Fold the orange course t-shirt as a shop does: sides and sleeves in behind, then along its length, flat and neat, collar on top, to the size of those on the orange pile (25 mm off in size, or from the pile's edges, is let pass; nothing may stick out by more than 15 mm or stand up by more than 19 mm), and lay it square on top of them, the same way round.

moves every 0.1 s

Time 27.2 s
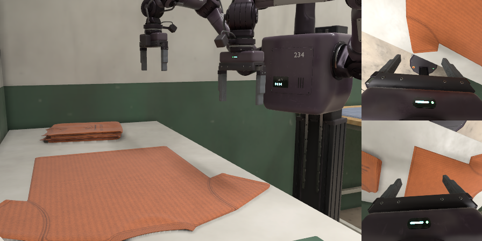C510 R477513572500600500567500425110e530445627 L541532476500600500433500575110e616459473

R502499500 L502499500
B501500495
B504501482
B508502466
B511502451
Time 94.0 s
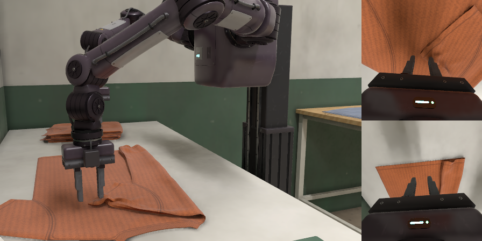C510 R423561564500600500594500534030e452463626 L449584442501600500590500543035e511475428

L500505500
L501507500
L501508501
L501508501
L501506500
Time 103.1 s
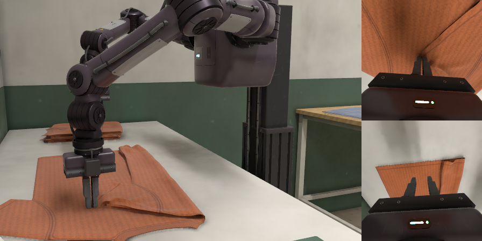C510 R423561564501600500594500534030e452463626 L450589442500600500591499542008e510478428

hold
L501499500500500500497
hold
hold
L502500500500500501505
L502500500500500501497
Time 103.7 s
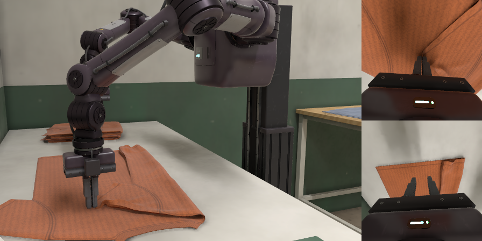C510 R423561564501600500594500534030e452463626 L450589442500600500591500542002e511478428

hold
L501499501500500500497
L502499501
hold
hold
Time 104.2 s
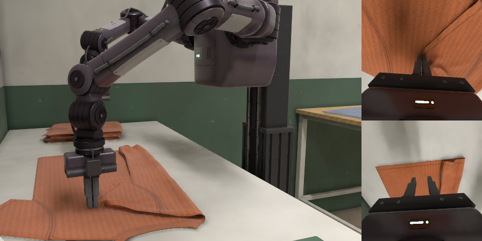C510 R423561564501600500594500534030e452463626 L450589443500600500591500542002e511478428

hold
L501499500500500500508
hold
hold
L501497500499499500500
L502493499499498500500
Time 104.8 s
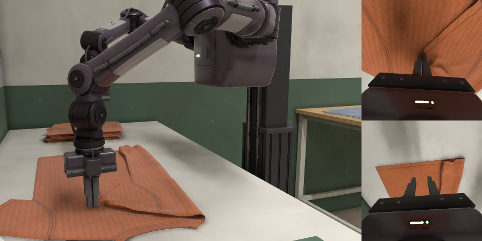C510 R423561564501600500594500534030e452463626 L450589442500600500590500543002e511478428

L502489499500497500500
L502487499500496500500
L503486499500496500500
L504485499500496500500
L504484499500495500500
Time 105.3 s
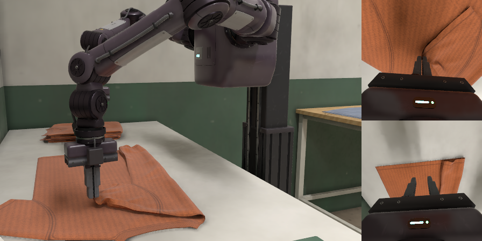C510 R423561564501600500594500534030e452463626 L451582442500600500587500549002e514475426

L504483499500494500500
L506484499500494500500
L506484499500494500500
L507485500500494499500
L507486500500495500500e505492498
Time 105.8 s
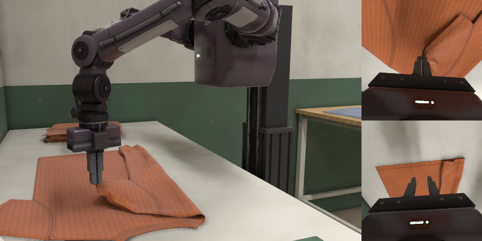C510 R423561564501600500594500534030e452463626 L453573441500600500581500558002e518471424

L507487500500495500500
L507489500500496500500
L506492500500497500500
L505494500500497500500
L503496501
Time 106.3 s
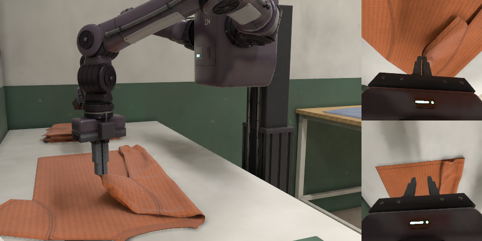C510 R423561564501600500594500534030e452463626 L456568441500600500577500564002e522469422

hold
L501499500
hold
hold
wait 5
L500502501501501499500
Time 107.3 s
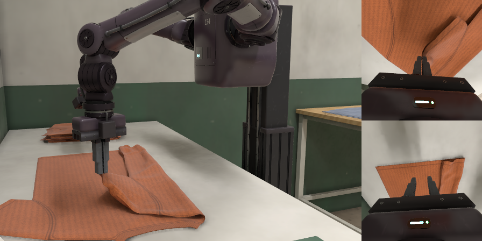C510 R423561564500600500594500534030e452463626 L457568441500600500577500564002e522469422

L498505501502502498500
L496507501502503498500
L495509501502504497500
L495511501502505496500
L494512501503505496500
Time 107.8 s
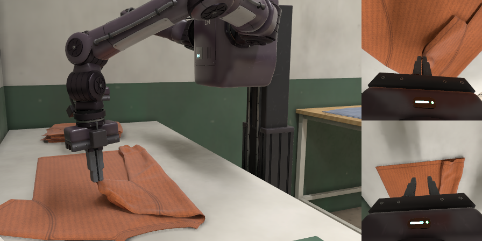C510 R423561564500600500594500534030e452463626 L454574441507600504581492558002e516471425

L494512500503505496500
L494513500503505496500
L495514500503506495500
L496513500504506494500
L497512501504505494500
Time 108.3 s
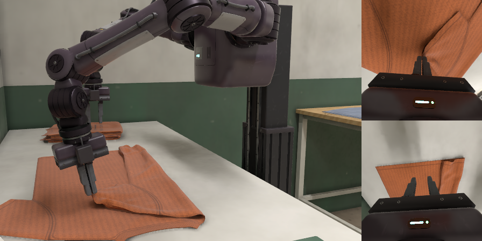C510 R423561564500600500594500534030e452463626 L450581441517598510585480549002e505476432

L497512501503505494500
L498510500502504495500
L499508500502504495500
L499507500502503496500
L499505501502502497515
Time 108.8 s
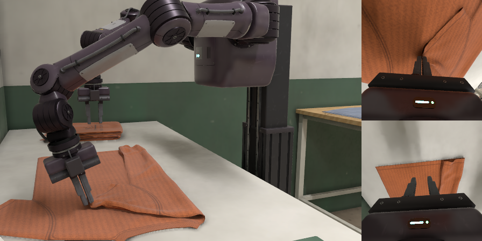C510 R423561564500600500594500534030e452463626 L448587441527595513586470541002e496483443

L501502501501501499512
hold
hold
L502499499
L498500498
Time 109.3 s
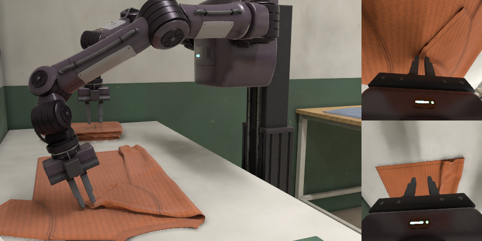C510 R423561564500600500594500534030e452463627 L448587441528595513586469541014e494484445

L493500497
L491499497
L492497498499500501500
L495496498498500503500
L497494497497500506500
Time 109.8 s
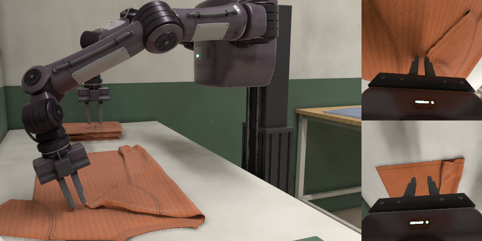C510 R423561564501600499594500534030e452463626 L443586439525596511587472541014e491486450

L498490496497500508500
L498487497497500508500
L499486497496500507500
L500485498497500507500
L502485499498500506500
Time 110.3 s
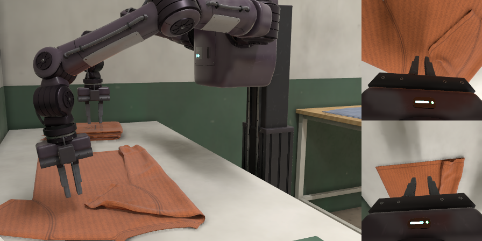C510 R423561564501600500594500534030e452463626 L441579438511599505590488542014e500477437

L504485499498500505506
L506484498498500504500
L508484499498500503500
L509485499499500503500
L509486499499500503500
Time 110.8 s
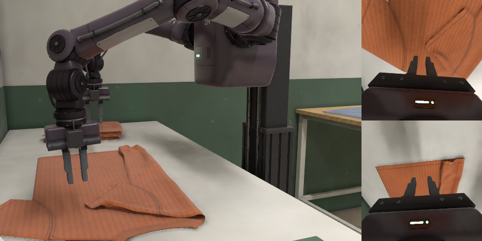C510 R423561564501600500594500534030e452463626 L444571437504600502590496543020e509472430

L509486499499500503500
L509487500499500503500
L509490500499500502500
L507492500499500501500
hold
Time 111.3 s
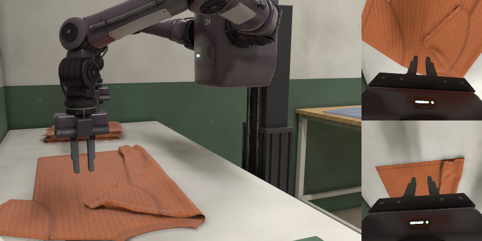C510 R423561564500600500594500534030e452463626 L448566436500600500591500542020e516468425

hold
L502500501
hold
R502499501500500500497 L503499500
R508499502500500500508 L510499500
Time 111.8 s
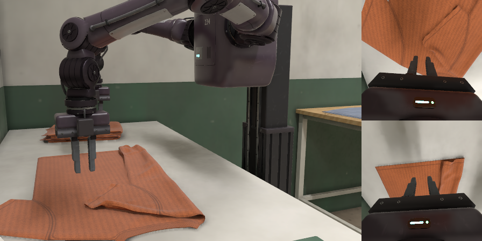C510 R423561564501600500594500534030e452463626 L449566437500600500591500542020e517468425

R514500503 L519499501500501500500
R520501504 L528500501e519497490
R524502505500500501497 L533500501500501501500
R527505505 L537502502500502500500
R529507505e503502505 L540504502
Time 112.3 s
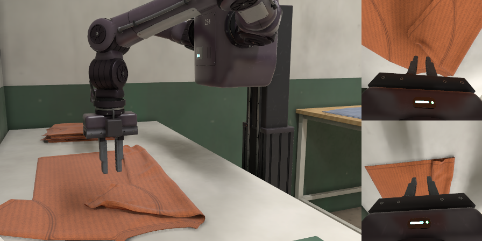C510 R435563567500600500594500534027e455464632 L466566437500600500592500540020e529468419

R529510506 L542506502500502500500
R529512506500500499497 L541506503500502500500
R528514506 L540508503500502500500
R526515506 L539510503500502500500
R524516505 L536511504500502499500
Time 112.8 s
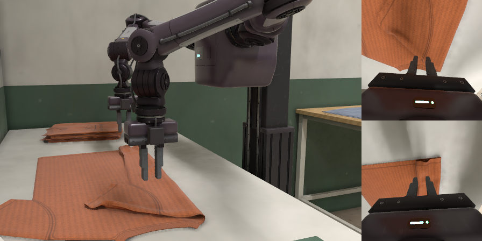C510 R450570570500600500594500534021e456468635 L488571439500600500593500537020e549472414

R522516504e499516501 L533512504500502499500
R519518504 L529513504500502500500
R516520504 L526515504
R513520503e497515498 L521519504e514512500
R511520502e498518499 L517523503e508511500
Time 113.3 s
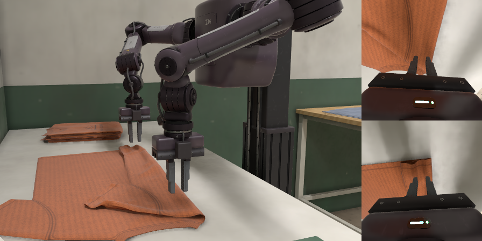C510 R459581571501600500594499534021e456475636 L501581441500600500594500535020e561478413

R508517502e498514499 L513522502e505508500
R506513502e498509498 L509517502e503508501
R504509501 L506511502
R502506501 L502506501
R500506501 L500504500
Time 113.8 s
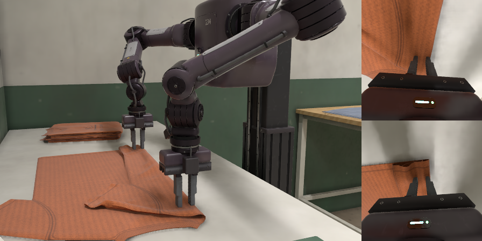C510 R461587572501600500594500534021e455480636 L505588441500600500594500534020e563482413

R500507501 L500504501
R500507500 L501505501
R501506500 L502504500
R503503501 L504502501
R505501502 L506501502
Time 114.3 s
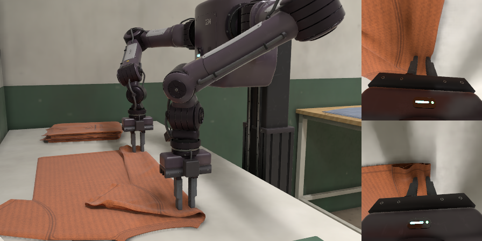C510 R461589572500600500594500534021e455482635 L505589441500600500594500535020e562482413

R508501503500500500497 L508501503
R510501504500500500509 L510501503
R511501505e504506504 L511501504
R510501505e505508505 L510501504
R509501504e504507502 L509501503
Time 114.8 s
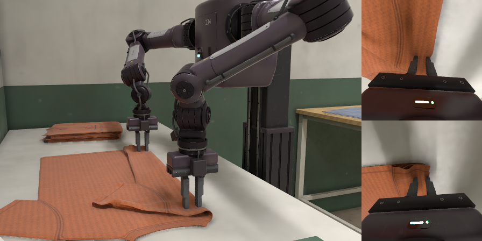C510 R466589573500600499594500534020e457484638 L509589443500600500594500535020e566482414

R507502503 L507501503
L505501502
hold
hold
R505501503 L505501502
R509501504 L508501503
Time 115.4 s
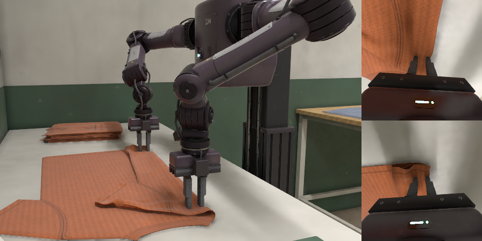C510 R467589573500600499594501534020e457484639 L510590443500600500594500534020e568482414

R512501505 L512501504
R515501506 L514501505
R516501507 L515501506
R517501507 L517501507
R518502507 L518501507
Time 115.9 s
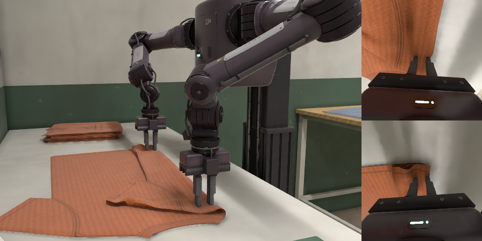C510 R474589576500600499594501534020e460485641 L517590446500600500594500535020e574482415

R520501508e507508506 L519501507
R521501509e508508507 L520501507
R521501508e507507505 L521501507
R521501508 L520501507
R520501508 L519501507
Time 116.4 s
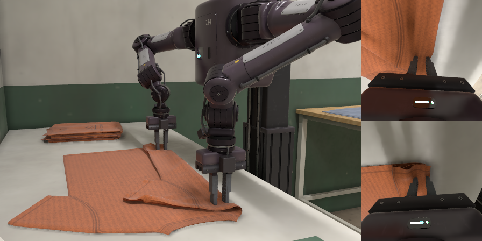C510 R484589580500600499594500534020e463489645 L527589449500600500594500534020e584483418

R519501508e509507506 L518501507
R518501507e509507506 L517501507
R516501506e506505504 L516501507
R515501506e504503502 L514501505e510495505
R512501505e504502502 L512501504e508495504
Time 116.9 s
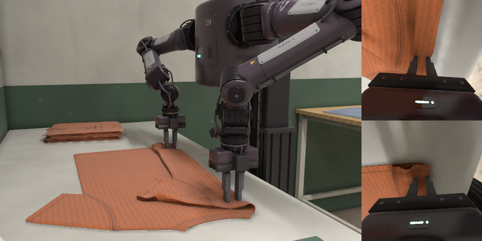C510 R492590583500600499594500534020e467491648 L534590452500600500594501535020e591481422

R509502504e503501501 L509501504e506497503
R506501503e502501500 L505501502
Re501501499
hold
hold
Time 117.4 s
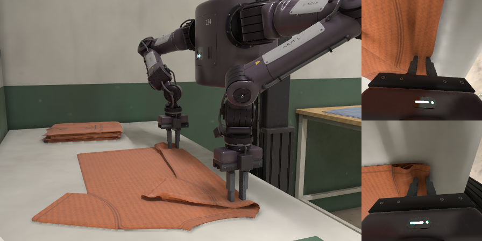C510 R494589584500600499594500534020e468491649 L537590453500600500594500535020e593481423

R501499501502500496500 L501492500
R501496501503500492500 L500482500
R499494500504500490500 L498479500
R498491500504500490500 L496481500
R497488500504500489500 L490482498
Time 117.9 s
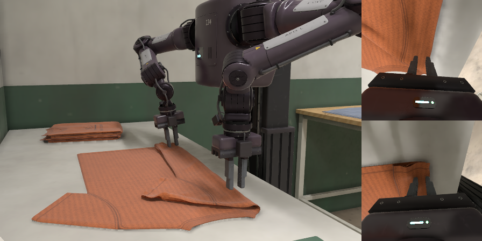C510 R494586584516599505593484534020e464490645 L535581452500600500594500535020e597480425

R496487500504500489500 L482482496
R492487498503500493500 L474482494
R487487497501500497516 L467483493500500500516
R481486495500500500500 L462485492
R475486494499500502500 L459487491
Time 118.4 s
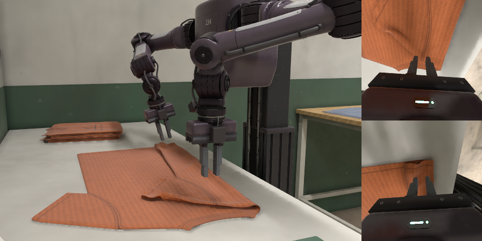C510 R486579581524597508591475533024e461486643 L517572448500600500594500535020e582481418

R470487492499500503500e496489497 L458490491
R466487491499500504500e493484493 L460493492500501500500
R464488490499500504500e491481491 L462496493500502500500
R463490490499500503500e491481490 L463498493500503500500
R464492490499500503500e492487491 L463498493500503500500
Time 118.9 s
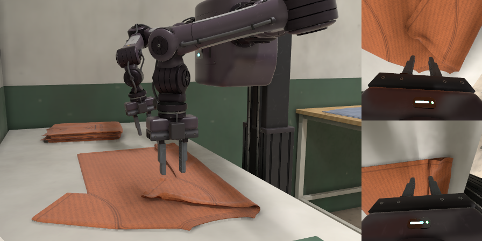C510 R466572576518598507592481534036e458477640 L495569443501600500595499531036e560480413

R465494491498500504500e495493491 L463498493500503501500e465498499
R466495491498500504500e494488490 L463498493499503501500e467495501
R467495491499500504500e492486487 L464498494499503501500e464495503
R467495492499500504500e492492487 L465498494500503500500e466492507
R467496491499500504500e493496489 L464499494500503500500e463487508
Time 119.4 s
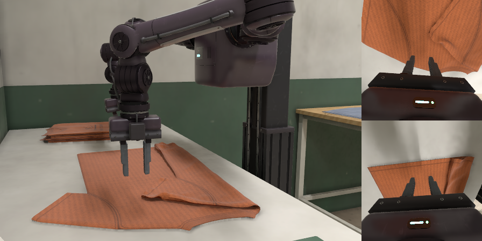C510 R447570571511599504593488534036e455472634 L475568439501600500597499526036e542478414

R468497492499500503500e493497488 L465499495500502501500e465487510
R469497492498500503500 L466498495500502501500
R470497492498500504500 L468498495500503501500
R472497492499500504500 L470499495500503500500
R473498492499500503500 L471499495
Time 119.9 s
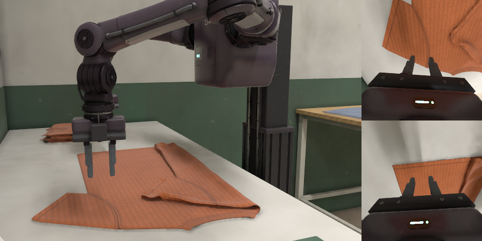C510 R430568566505600502594495534036e452471629 L456568436501600501598499521036e525474420

R474499493499500503500 L473499496499502501500
R477499494499500503500 L476499497499502501500
R479498494 L478499498500502500500
R481498495499500502500e495497488 L480499498
R484499496499500503500 L483499498500501501500
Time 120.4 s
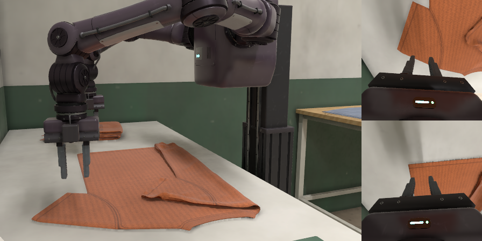C510 R417568562501600500594499534036e449470623 L443568434501600500598499518036e513475426

R491499498 L491499498
hold
hold
hold
R498501500 L496499500500499500500
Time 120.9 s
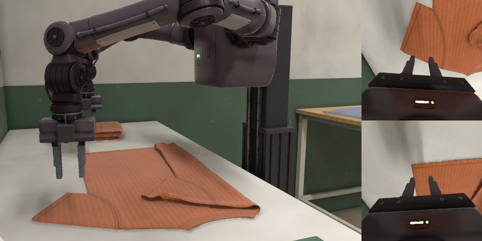C510 R416568562500600500594500534036e449470622 L441568434500600500598500518036e512475427

R495504500 L491500498500498499500
R494507500501500499500 L487502497500497499500
R493508500 L484503496500496500500
R493509499500500499500 L483505496500495500500
R493510499500500499500 L483507495500495499500
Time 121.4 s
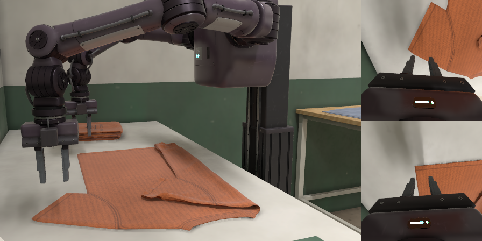C510 R411573561502600500594498534036e447472618 L432570432501600501597498525036e503477434

R493512500 L484510496500495499500
R494514500500500499500 L484512496500494499500
R495514501 L488514497500494499500
R497514500501500499500 L491515498500494500500e477523538
R499513500 L495516498500494500500e481526540
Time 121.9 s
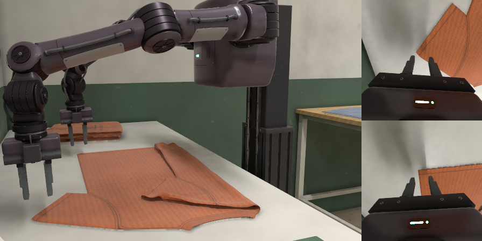C510 R408581561504600501594496534036e445476613 L424578429504600502593496536036e491486451

R500513500 L497515500500495500500e487525535
R501512500500500500500 L500513501499496500500e494518520
R502511500 L503513501e499511507
R502509500 L504514500500499500500e501509503
R501507500 L504512500e501510504
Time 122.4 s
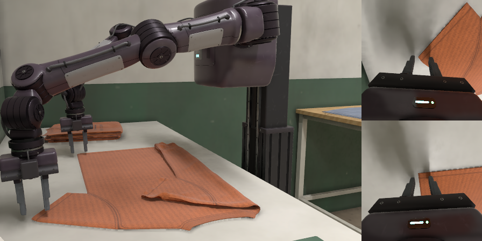C510 R408587561504600502594496534036e445479611 L422587429504600502591495540036e488494460

R501505500 L505508501
R501503500 L504504501
R501503500 L504502501
R501503500 L504502501e501501499
R501503500 L504502501e501499497
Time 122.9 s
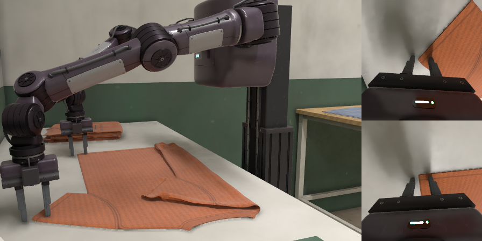C510 R408590561504600502594496534036e444481610 L423590429504600502591495540036e488496461

R502502500 L504502501e501500498
hold
hold
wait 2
R501500500
R501500500500500500497 L504499501500500500497
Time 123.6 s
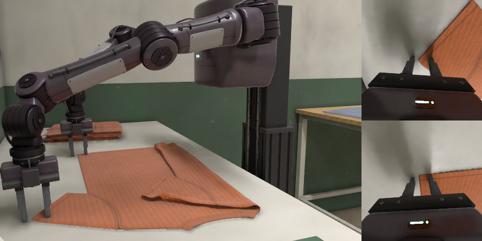C510 R408590561504600502594495534036e444481610 L423590429504600502591495541036e488495460

L504500501
hold
hold
L504500501500500501497
hold
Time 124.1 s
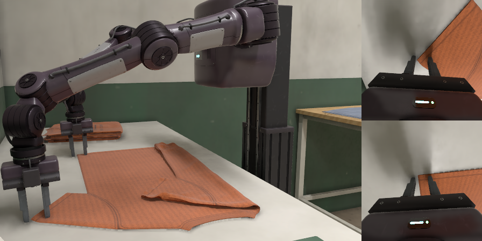C510 R408590561504600502594495534033e444482610 L423590429504600502591496541031e488495459

R501500500500500500497 L504500500500500500497
R502501501 L504500501
R503501501500500500497 L504500502500500500497
L505500502
R503501501500500500497 L505500502500500501497
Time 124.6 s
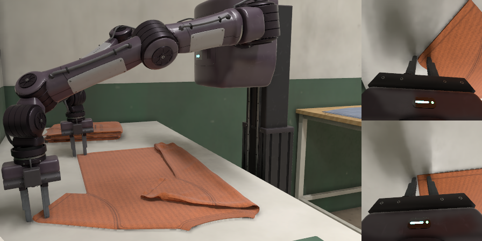C510 R409590561505600502594495534024e444482610 L423590429504600502591495541023e488495459

L505500502
R503501501500500501497 L506500502500500500497
R504501501
R503501501500500500497 L505500502500500500497
R503501502 L505500502
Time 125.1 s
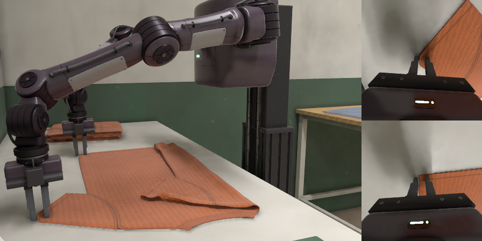C510 R410590561504600502594495534018e445481611 L424590430504600502591495540016e489493457

R503501501500500500497 L505501501500500500497
R504501501 L506500501
R503501502500500500497 L506500502500499500497
R503501502
R503501501500500500497 L505501502500500500497
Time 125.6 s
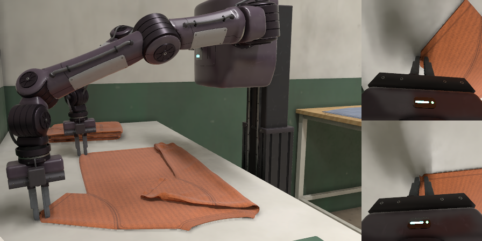C510 R411590562505600502594495535009e445481612 L425590430504600502591495541006e490492455

R503501502 L506501502
R502501501500500501497 L505501501500500501497
R502501501
L503501501500500500500
hold
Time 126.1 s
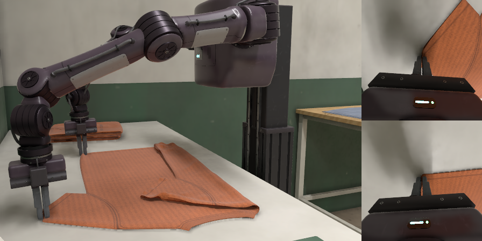C510 R411590562504600502594496535004e445481613 L426590431504600502591496541002e491491452

hold
L503501501500500500507
hold
R501501500500500500497 L504500501
R503499501 L507497502
R504497502 L509493502
R505494502500501500507 L511488503e506495487
